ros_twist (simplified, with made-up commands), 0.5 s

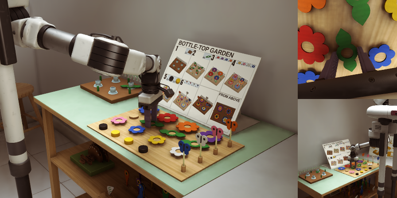R 617 -242 24, 0 -1 -100, -98 -21 0, 42. Base. Camera -360 -993 601, 73 57 -37, 61 -79 0

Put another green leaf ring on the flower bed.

twist: {linear: {x: 0.046, y: 0.105, z: 0.063}, angular: {x: 0.00, y: -0.01, z: -0.38}}
gripper: {position: 0.033}
cmd_vel: {linear: {x: 0.000, y: 0.000}, angular: {z: 0.000}}
